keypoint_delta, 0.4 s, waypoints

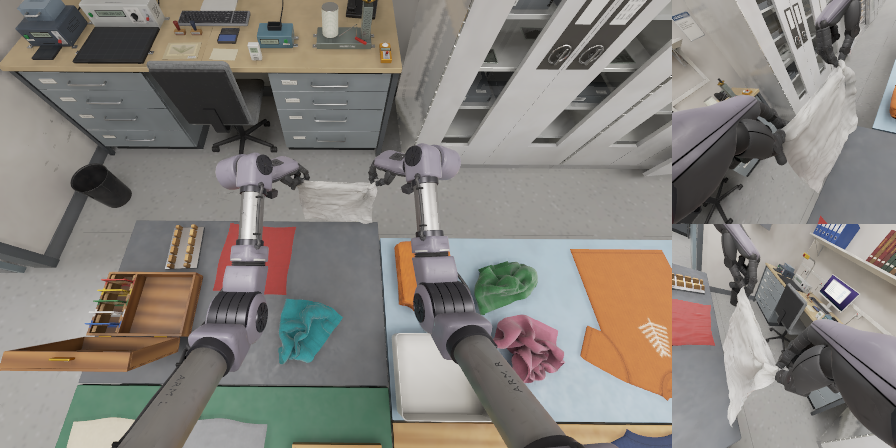R 124 669 443, -18 98 1, -69 -13 71, 0, tips 16 45 122, 21 56 125, 5 52 125, -12 43 56, -28 40 51. L -117 678 432, 22 98 -1, -57 12 -81, 0, tips 20 -70 112, 23 -79 126, 5 -36 117, -12 -43 55, -28 -40 51. Base. Camera 1772, 0 91 41, 100 0 0

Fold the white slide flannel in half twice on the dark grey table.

R500526497500500499500500499t502520490i499486494m500489494r500499501l500499501 L500525496501500501501500501t499498498i499505500m500501499r500501501l500500500 B500500500
